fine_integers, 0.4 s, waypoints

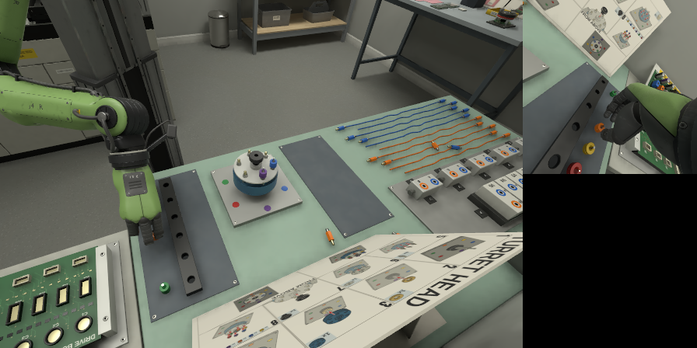R 368 -404 895, -10 -12 -99, 76 -65 0, 21, tips 15 29 125, 23 65 126, 6 65 125, -10 40 66. Base. Camera 665 -560 1365, -26 62 -74, 90 43 5
36794,-40437,89455,27873,12802,-2203,2138,1452,2852,12457,2334,6476,12564,616,6504,12541,-975,4002,6563,0,0,0

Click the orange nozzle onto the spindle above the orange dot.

36658,-40373,87069,27148,14156,-2164,2069,1478,2938,12377,2332,6481,12563,611,6487,12537,-977,4013,6504,1,0,-14
